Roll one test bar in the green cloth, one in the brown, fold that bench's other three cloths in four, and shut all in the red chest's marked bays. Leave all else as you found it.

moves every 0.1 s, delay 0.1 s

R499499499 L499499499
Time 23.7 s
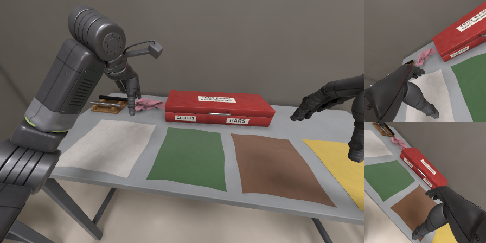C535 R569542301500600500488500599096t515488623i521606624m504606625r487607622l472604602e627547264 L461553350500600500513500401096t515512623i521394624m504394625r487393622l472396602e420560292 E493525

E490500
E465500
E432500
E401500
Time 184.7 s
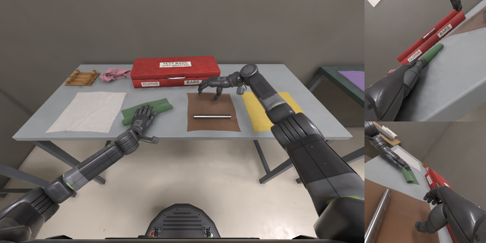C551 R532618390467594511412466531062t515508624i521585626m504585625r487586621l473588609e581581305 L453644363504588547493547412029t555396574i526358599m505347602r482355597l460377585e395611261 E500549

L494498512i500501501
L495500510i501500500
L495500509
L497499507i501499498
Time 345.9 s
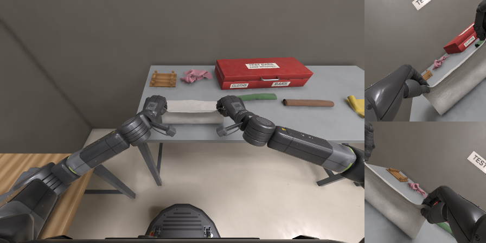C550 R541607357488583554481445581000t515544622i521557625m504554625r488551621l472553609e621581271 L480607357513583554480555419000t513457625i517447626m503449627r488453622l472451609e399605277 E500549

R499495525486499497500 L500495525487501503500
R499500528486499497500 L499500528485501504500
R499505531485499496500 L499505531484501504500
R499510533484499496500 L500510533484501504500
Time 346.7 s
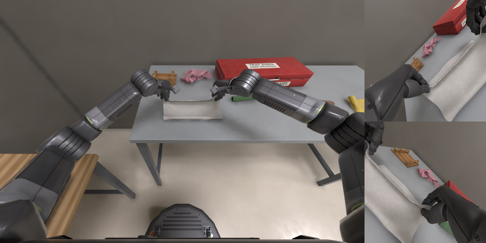C551 R541613380496599513474487596000t515544622i521557625m504554625r488551621l472553609e605569294 L480613380504599513474513404000t513456625i517446626m503449627r488453622l472451609e414589299 E500549

hold
R500499498
hold
hold
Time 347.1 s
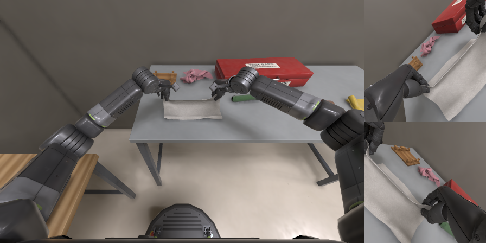C551 R541613380497599512474488596000t515544622i521557625m504554625r488551621l472553609e605569295 L480613381504599512474512404000t513456625i517446626m503449627r488453622l472451609e415589300 E500549

hold
hold
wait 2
R501502502498500499500 L500503502498500501500
R502506505496500499500 L501507506496500501500
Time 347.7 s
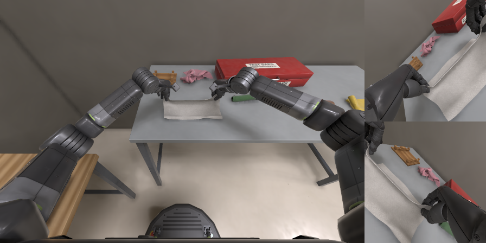C551 R541613381497599512475488596000t515544622i521557625m504554625r488551621l472553609e605569295 L480613381504599511474512404000t513456625i517446626m503449627r488453622l472451609e415589300 E500549

R503511509493500498500 L502511511493500502500
R504514512491500497500 L503514514491500503500
R504515512492500497500 L502515514492500503500
R503514510493500498500 L501515512493500502500
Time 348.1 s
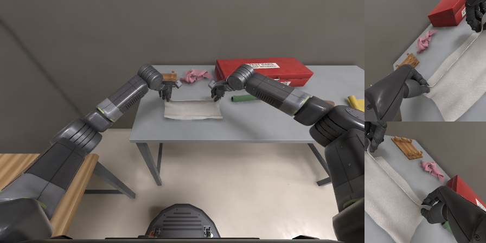C551 R542619385500600500474500597000t515544622i521557625m504554625r488551621l472553609e599569299 L481619386500600500474500403000t514456625i517446626m503449627r488453622l472451609e421586303 E500549

R501513507493500498500 L500513509494500502500
R500511506495500498500 L499512507495500502500
R500511506496500498500 L499512506495500502500
R500511505496500499500 L499511505496500501500
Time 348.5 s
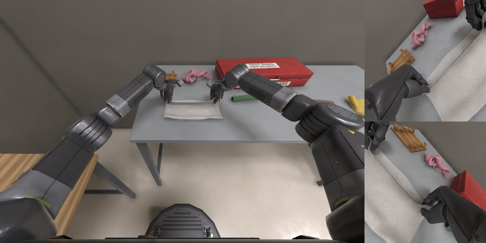C551 R543625388502600491474510596000t515544622i521557625m504554625r488551621l472553609e592570303 L481626389498600491474490404000t514456625i517446626m503449627r488453622l472451609e429584306 E500549

R500508503497500499500 L499508504497500501500
R500505502 L499506502
L498502500
R500499499500500500500
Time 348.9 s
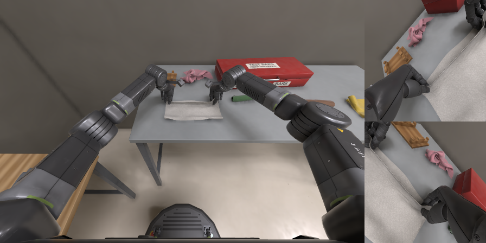C551 R543629390503599487474514596000t515544622i521557625m504554625r488551621l472553609e588571305 L481629391497599487474486404000t514456625i517446626m503448627r488453622l472451609e434582307 E500549

hold
R500499499
Rt502515494 Lt504475490
R499498501501500500500t501509496i500491497m500498499r500502500l500502500 L499500501501500500500t503483493i503513495m502506496r500497500l500498500
R498497504503500500500t500499500i500497499m500502500r500506500l500505500 L500500503503500500500t502492497i503510497m501504497r500498500
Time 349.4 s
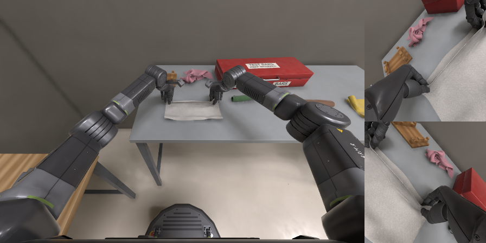C551 R543629390503599487474514596000t515544622i521557625m504554625r488551621l472553609e587571305 L481629391497599487474487404000t514456625i517446626m503448627r488453622l472451609e434583308 E500549

R497497506504500501500t500487502i500505500m500508501r500508500l500509500 L501499505504500499500t501505499i502499499m501497498r500492500l500493500
R497497507505500501500t500491502i500502500m500504500l500506500 L501499505505500499500t500500499i501503499m500502498r500498500l500498500
R497497506506500501500t500487501i500508500m500507500r500509500l500508500 L502498506506500498500t500504499i501498499m500496499r500494500l500494500
R497497505506500502500t500496500i500502500m500502500r500504500l500504500 L502497505506500498500t500502499i501499499m500498499r500498500l500497500
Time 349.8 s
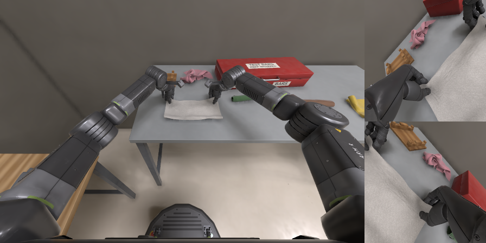C551 R542629393502600493474507596011t515535624i521560625m504560625r488559621l472561609e587572305 L482629394498600493474493404000t515460625i521446626m504447626r488447622l472446609e434583307 E500549

R497497505506500502500t500493500i500507500m500507500r500508500l500508500 L501497505506500498500t500507498i501492498m500492499r500492500l500493500
R497497505507500502500t500498500i500503500m500503500r500503500l500503500 L501497505507500498500t500502500i500497500m500497500r500498500l500497500
R498497505507500502500t500493500i500507500m500507500r500507500l500507500 L500497505506499498500t500506501i500493501m500494501r500494500l500493500
R499498505506500501500t500497500i500502500m500502500r500502500l500502500 L500497505506499499500t500505501m500495501r500495500
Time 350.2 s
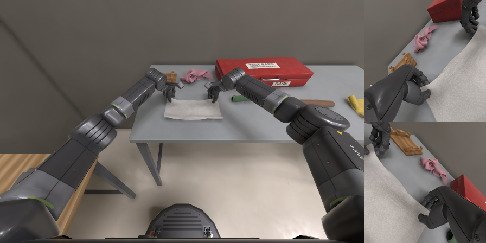C551 R541628396499600503474497597023t515528624i521566625m504566625r488567621l472568609e588573304 L483628397501600503474503404009t515465624i521441625m504441625r487441622l472440609e433585306 E500549

R499498506505500501500t500493500i500507500m500507500r500507500l500507500 L501498506506500499500t500510500i500491500m500490500r500490500l500491500
R499498506505500501500t500497500i500503500m500502500r500502500l500503500 L500498506505500498500t500501500i500499500m500499500r500498500l501499500
R499497506505500501500t500493500i500507500m500507500r500507500l500507500 L500498506505500498500t500504500i500496500m500496500r500496500l501495500
R499497506505500501500t500497500i500502500m500502500r500502500l500502500 L500497506505500499500t500502500m500498500l500497500
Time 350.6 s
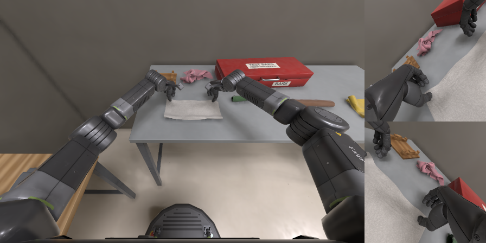C551 R541627400498599510474489596035t515522624i521572625m504572625r488572621l472575609e588574304 L483628401503599511474511404022t515472625i521435625m504435625r487434622l472433609e432586306 E500549

R500497506505500501500t500493500i500507500m500507500r500507500l500507500e498499501 L500497506504500499500t500508500i500492500m500492500r500492500l500492500
R500496504504500502500t500490500i500509500m500510500r500510500l501507500 L499496505504500499500t500512500i500488500m500488500r500488500l500488500
R500491503504500501500 L499491503504500499500t500516500i500485500m500485500r500485500l500485500
R499487501504500501500l500505500 L499487501504500499500
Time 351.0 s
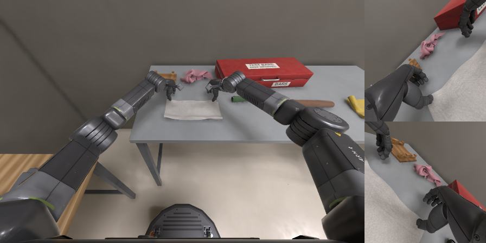C551 R541627403495598517474483595055t515513624i521582625m504582625r487582622l473583610e588574303 L483627404505599517474517405043t515481625i521424626m504424626r487423622l472421610e433587306 E500549

R500481501504500501500m500501500r500501500 L499481501504500499500e493495501
R500479501504500501500i500501500 L499479500504500499500e493493502
R499481500 L499481500503500499500
R499485499502500500500 L499486500502500499500
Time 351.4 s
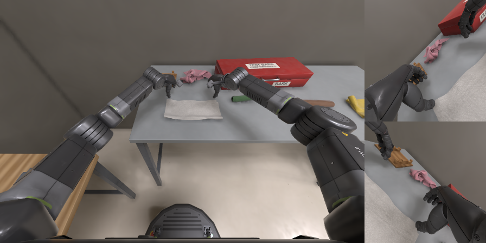C551 R541619404494597522475477594060t515509624i521584625m504584625r487585622l472587610e591573303 L483619405506597522475523406060t515491625i521416625m504416625r487416622l472413609e430585306 E500549

R500492499 L500493499
hold
hold
hold
hold
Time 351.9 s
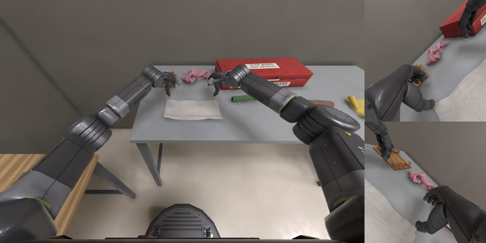C551 R541617404494597523475476594060t515509624i521584625m504584625r487585622l472587610e591572303 L483617405507597523475524406060t515491625i521416625m504416625r487416622l472413609e429584306 E500549

hold
R499498497 L500498498
hold
R499499498
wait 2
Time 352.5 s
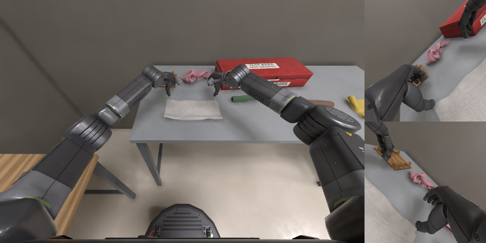C551 R541616403494597523475476594060t515509624i521584625m504584625r487585622l472587610e592572303 L483617405507597523475524406060t515491625i521416625m504416625r487416622l472413609e429584306 E500549

R500498498 L500498498500501500500t500501500i500498500m500498500r500498500l500498500
R501497497 L501498496500503501500t500502500i500497500
R502496495 L501498494499505501500t500505500i500495500m500495500r500495500l501497499
R503495494500500501500 L502498493499506501500t500503500i500498500m500498500r500497500l500499500
R505495493 L503498491499508502500t500505500i500495500m500495500r500495500l500495498
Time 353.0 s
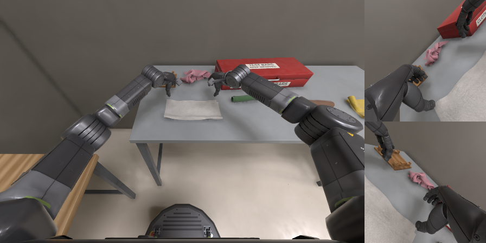C551 R541616402494597523475476594060t515509624i521584625m504584625r487585622l472587610e594572302 L484617403507597522470523408067t515494625i521412625m504412625r487412622l473411609e428584306 E500549

R506495492 L504499489498511502500t500503500i500497500m500497500l499496498
R505494490 L504499489498512502500t500505500i499495500m500494500r500495500l500495498
R507493489 L505498488498513503500m500497500l500498499
R508492488 L506498486498515503500t500505500i500495500m500495500r500495500l500496498
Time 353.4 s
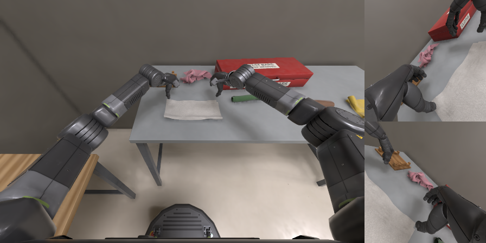C551 R544614400493597523475476594060t515509624i521584625m504584625r487585622l472587610e597571300 L486617400507598519457520412075t515498625i521408626m504408625r487408622l472407607e426584306 E500549

R508492487 L506499486499516503500l500498499
R508492486 L506499486499516503500t500505500i500495500m500495500r500495499l500495498
R508492486501500500500 L507499486498516503500
R508493486 L507499486499516504500t500504500i500496500m500496500r500496500l500496498
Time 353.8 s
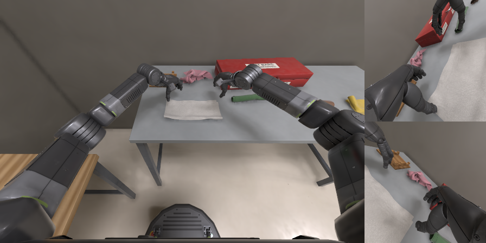C551 R547611394494597524475476594060t515509624i521584625m504584625r487585622l472587610e603570296 L489617394506599516436516425086t515504625i521403626m504403626r487402622l472402606e425583306 E500549

R508493485 L508499486499517504500t500503500i500497500m501497500r500497500
R508493485e513494491 L508498487499517503500t500504499i500497499m501496500r500496500l500497499
R507493485500500501500 L507498488500516503500i500498499m500496499r500497500
R506494485 L507499489500515503500t500504499i500497499m500495500r500496500l500498499
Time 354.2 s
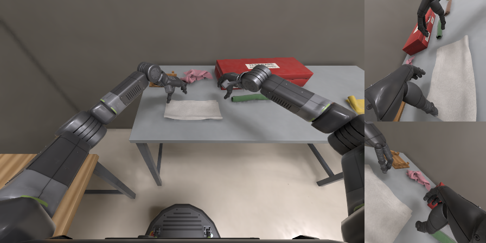C551 R551608388493597525475474593060t515509624i521584625m504584625r487585622l472587610e609569291 L492617388503599513419510443096t515509624i521398625m504398626r487397622l472398603e426582307 E500549

R506494484 L507499490500515503500
R506495483501500500500 L508501491500516503500
R506495481 L508503491500516502500l500499499
R507495479501500500500 L510505491501517502500
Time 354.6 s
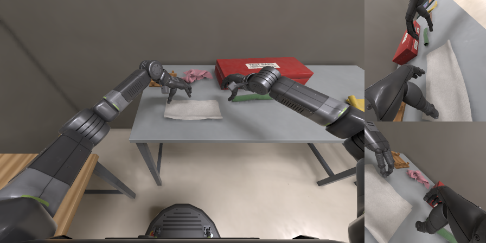C551 R554606382493596526475473593060t515509624i521584625m504584625r487585622l472587610e615568286 L495617384502599513407506464096t515512623i521395625m504393626r487393621l472396603e429580308 E500549

R507495477501500500500 L510507492501518502500
R506496476502500500500 L510508493501517502500
R505496477502500501500 L509509493501515502500
R503496479502500501500 L506510495501512502500
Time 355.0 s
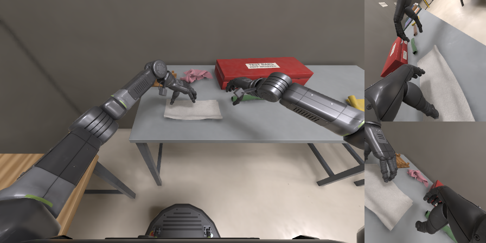C551 R557605373493596528476471593060t515509624i521584625m504584625r487585622l472587610e621567278 L500620381502599513401503489096t515512623i521395624m504393626r487393621l473399604e436579309 E500549

R501497482 L504510496500508501500
R500499485501500500500 L501510498
R499499488502500500500 L499511499500501500500
R499499489502500500500 L498511499
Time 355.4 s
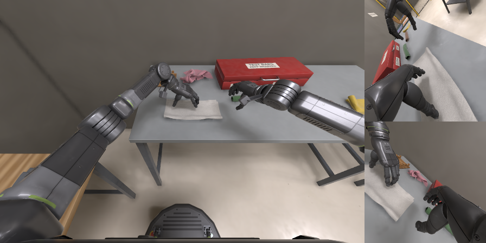C551 R559604365492595531476468592060t515509624i521584625m504584625r487585622l472587610e625567271 L502626380502599513400501502096t515512623i521395624m504393626r487393621l473399604e441579309 E500549

R499499490501500501500 L499510499
R499499492501500501500 L499508499
R499499495 L500505499
hold
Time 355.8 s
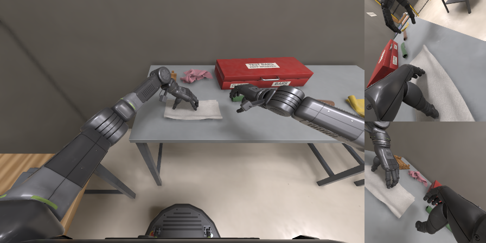C551 R559604361491594533477466591060t515509624i521584625m504584625r487585622l472587610e626567269 L502630380502599514400501502096t515512623i521395624m504393626r487393621l473399604e442581309 E500549

hold
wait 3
L498499499
hold
hold
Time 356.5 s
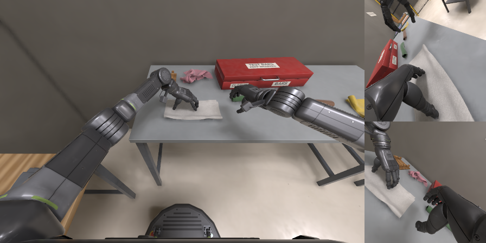C551 R559604361491594533477466591060t515509624i521584625m504584625r487585622l472587610e626567269 L502631380502599514400501502096t515513623i521395624m504393626r487393621l473399604e443581309 E500549

hold
Lt501500500
L499500499
L499502499
L498502498500499499500
L496502496500496499500e490504499
R499499499 L493502495500493500500t501499501
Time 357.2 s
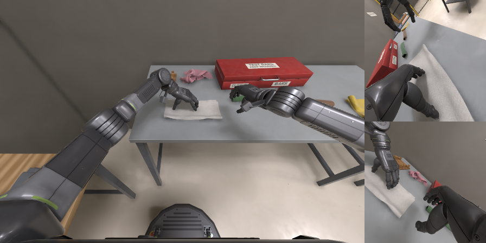C551 R558604361491594533477466591060t515509624i521584625m504584625r487585622l472587610e626567269 L502631380502599514400502502096t514513623i521395624m504393626r487393621l473399604e442581309 E500549

L490502492499490500500t502499501
L488502490498486499500m500501500
L487502489498484499500t503499501
L487502488498483500500
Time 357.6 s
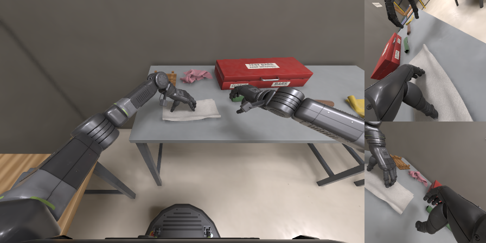C550 R558604361491594533477466591060t515509624i521584625m504584625r487585622l472587610e626567269 L499631378500599513401502487096t513512623i521394624m504393625r487393621l473399604e433585307 E500549

L487502487498483499500t504499501
L486502488499483499500
L486502488499483499500
L486502488498483499500t504499501
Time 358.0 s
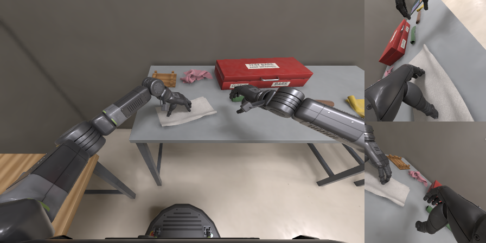C550 R559604361491594533477466591060t515509624i521584625m504584625r487585622l472587610e626567269 L494631373497599511407502463096t514512623i521394624m504393625r487393621l473399604e422589302 E500549

L486502487498482498500
L486502487499482498500t503499500
L485502487499482499500e483505489
L485502487498482499500e484505489
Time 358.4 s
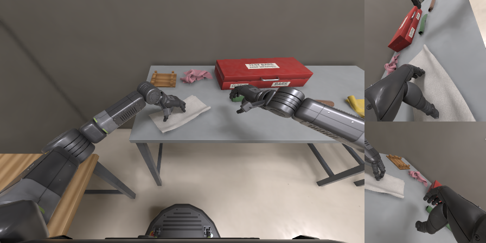C550 R559604361491594533477466591060t515509624i521584625m504584625r487585622l472587610e627567269 L488631369497600508420502440096t516512623i521395624m504394625r487393621l473399604e414592298 E500549

L485502487498482498500e486507489
L485502487499482498500t503500501
L485502487499481498500
L485502487499481499500t501500500
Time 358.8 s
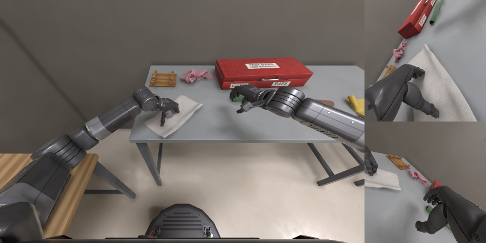C550 R559604361491594533477466591060t515509624i521584625m504584625r487585622l472587610e627567269 L482631364497600505439502421096t517512623i521395624m504393625r487393621l473399604e408594294 E500549

L486503488499483499500
L487502488500483498500t499500500
L486502488500483498500
L486502488500483499500t499501500
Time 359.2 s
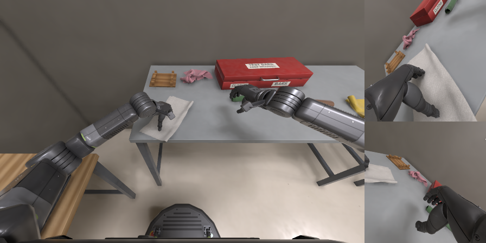C550 R559604361491594533477466591060t515509624i521584625m504584625r487585622l472587610e627567269 L477631359498600503462502408096t517512623i521395624m504393625r487393621l473399604e405597289 E500549

L486502488500483499500
L487502488500484498500
L487502489500485499500m499500500
L489502490500487499500
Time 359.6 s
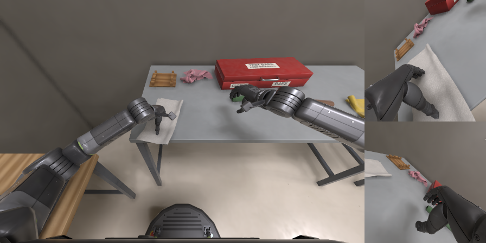C550 R559604361491594533477466591060t515509624i521584625m504584625r487585622l472587610e627567269 L471631355499600503485502401096t515513623i521395624m504394625r487393621l473399604e404600286 E500549

L492502493500491499500
L495502495500495500500
hold
Lt499500500
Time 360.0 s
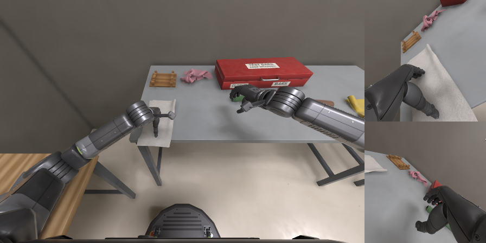C550 R559604361491594533477466591060t515509624i521584625m504584625r487585622l472587610e627567269 L468631352500600502499502400096t516513623i521395624m504394625r487393621l473398604e403602284 E500549

hold
hold
Lt499499500
Lm500501500
L499498498
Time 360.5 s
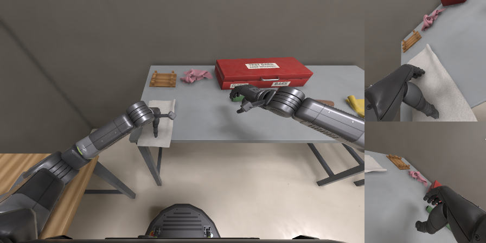C550 R559604361491594533477466591060t515509624i521584625m504584625r487585622l472587610e627567269 L468631352500600502500502400096t515513623i521395624m504393625r487393621l473398604e403602284 E500549

L499492498501501500500
L499485497503501500500e495494501
L499481495505501500500t500501500e493493500
L500484483508502499500m500499500
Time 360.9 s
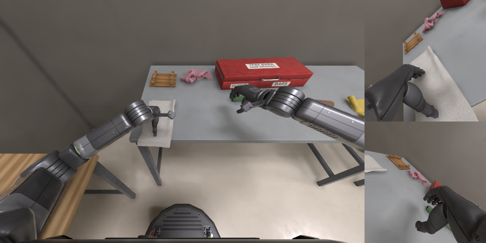C550 R559604361491594533477466591060t515509624i521584625m504584625r487585622l472587610e627567269 L468627351500600505499505400096t515512623i521395624m504394625r487393621l473398604e402601284 E500549

L502488469511503499500
L502491459514503499500
L502494457515503499500
L502500463515504499500
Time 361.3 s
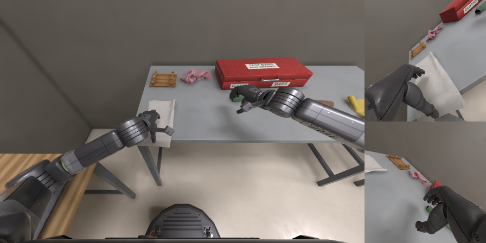C550 R559604361491594533477466591060t515509624i521584625m504584625r487585622l472587610e627567269 L469622339501597523495523403096t515513623i521395624m504393625r487393621l473398604e397602278 E500549

L501504475513503499500
L500508483512503499500e488504478
L499511487511503499500e489503478
L499513489512502499500e491504477
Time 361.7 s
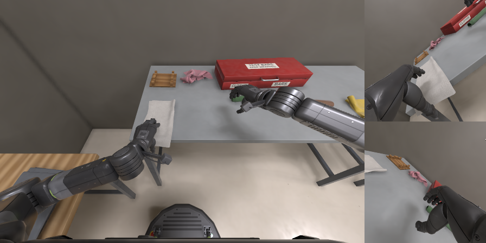C550 R559604361491594533477466591060t515509624i521584625m504584625r487585622l472587610e627567269 L470624329504591542490542410096t515513623i521395624m504393625r487393621l473398604e391606266 E500549

L499514492512502498500t500499500m500501500r500501500
L499516494514502498500
L499517495516501498500t500499500i500501500m500502500r500501500l499499499
L499516496517501498500t500499500r500501500
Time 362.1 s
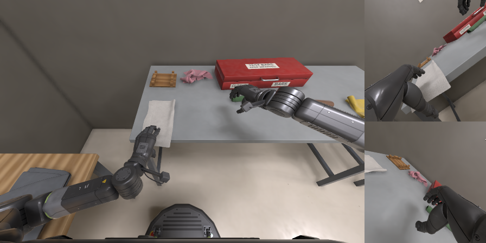C550 R559604361491594533477466591060t515509624i521584625m504584625r487585622l472587610e627567269 L470630326508580559490560420096t515511623i521395624m504394625r487394622l473398604e387608256 E500549

L499514497517501497500t500495501i500502500m500502500r500502500l500501501
L500510500518501497500t500494502m500501500r500504500
L500505505518500498500t500488502i500501500m500502500r500506500l500501501e507508495
L501502509517500498500t500495500i500498499m500504500r500503500l500503501e508507501
